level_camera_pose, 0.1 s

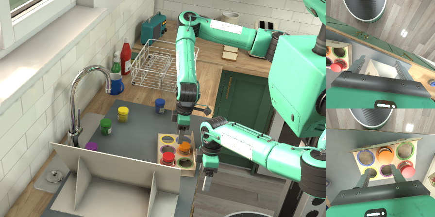R 158 948 1248, -2 100 -1, 1 -1 -100, 61. L 229 906 968, -1 100 0, 2 0 -100, 90. Base. Camera 1071, 5 55 83, 100 -9 0
R540737562498600499501499400061 L557726492499600500502500400090 B500500500

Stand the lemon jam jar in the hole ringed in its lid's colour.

R530736571495600500501500400061 L557727492499600500502500400090
